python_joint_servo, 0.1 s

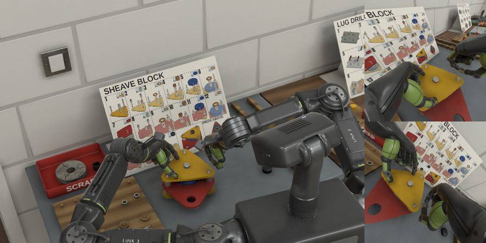R joints 112 7 -89 105 -104 88 -89, 405 89 105, 0 0 -100, 99 15 0, 5, tips 18 32 106, 19 60 108, 6 45 63, -10 42 56, -22 42 51. L joints 85 72 -71 110 110 -56 25, 447 203 96, -18 -53 -83, -93 36 -3, 47, tips 20 -4 124, 15 -89 125, 6 -44 74, -10 -40 66, -21 -39 59. Torso joints 305. Base. Camera -752 471 1178, 78 -19 -60, -28 -96 -5
right.servo_j([1.962, 0.115, -1.550, 1.841, -1.818, 1.536, -1.550])
right.gripper.move(0.005)
right.move_thumb(0.018, 0.032, 0.106)
right.move_index(0.019, 0.060, 0.108)
right.move_middle(0.006, 0.045, 0.063)
right.move_ring(-0.010, 0.042, 0.056)
right.move_little(-0.022, 0.042, 0.051)
left.servo_j([1.479, 1.256, -1.247, 1.926, 1.923, -0.985, 0.438])
left.gripper.move(0.047)
left.move_thumb(0.020, -0.004, 0.124)
left.move_index(0.015, -0.089, 0.125)
left.move_middle(0.006, -0.044, 0.074)
left.move_ring(-0.010, -0.040, 0.066)
left.move_little(-0.021, -0.039, 0.059)
torso.move(0.305)
base.move(0.000, 0.000, 0.000)

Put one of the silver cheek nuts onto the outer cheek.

right.servo_j([1.962, 0.076, -1.551, 1.810, -1.821, 1.536, -1.539])
right.gripper.move(0.000)
right.move_thumb(0.018, 0.037, 0.104)
right.move_index(0.019, 0.054, 0.105)
right.move_ring(-0.011, 0.043, 0.056)
right.move_little(-0.021, 0.041, 0.051)
left.servo_j([1.459, 1.255, -1.269, 1.935, 1.898, -0.977, 0.445])
left.move_thumb(0.012, -0.004, 0.123)
left.move_index(0.010, -0.089, 0.124)
